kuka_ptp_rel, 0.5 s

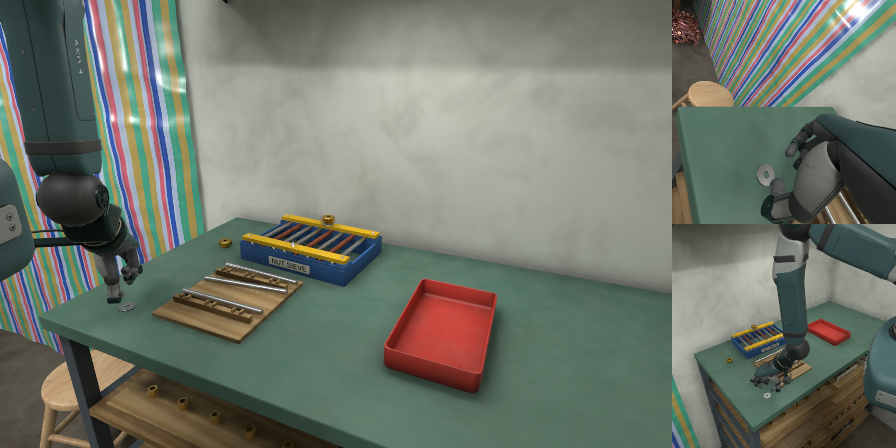R joints -10 59 128 -44 -3, 472 84 28, 1 -3 -100, 98 20 0, 21, tips 17 22 107, 17 72 108, 6 44 74. Torso joints 765. Base. Camera -112 -331 393, 93 8 -36, 9 -100 0

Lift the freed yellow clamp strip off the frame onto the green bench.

PTP_REL {A1 3.55, A2 -14.66, A3 5.43, A4 9.02, A5 0.99}
GRIP(20.3)
